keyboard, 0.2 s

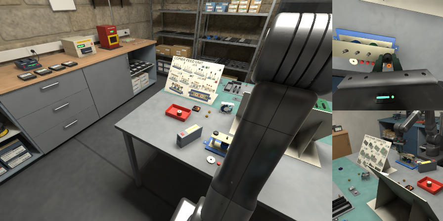R 400 518 411, 0 100 0, 95 0 -31, 25. Base. Camera 625, 0 61 80, 100 0 0

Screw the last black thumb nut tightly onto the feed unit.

> e1 z15
